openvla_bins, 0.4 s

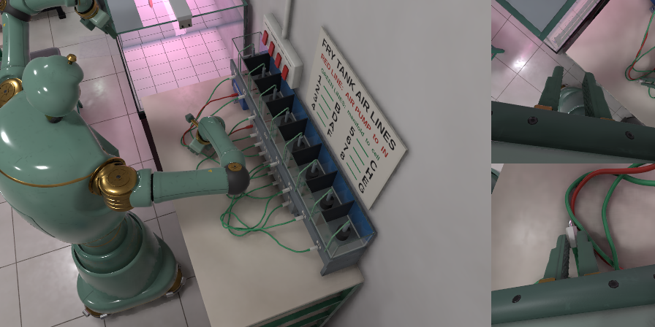R -196 -60 1590, -39 31 87, 48 -74 47, 12. L -462 -448 1408, 22 27 94, 76 56 -33, 26. Base. Camera 1351, 2 -53 -85

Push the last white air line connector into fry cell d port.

134 101 83 128 136 140 0 128 128 128 128 128 128 61 128 128 128
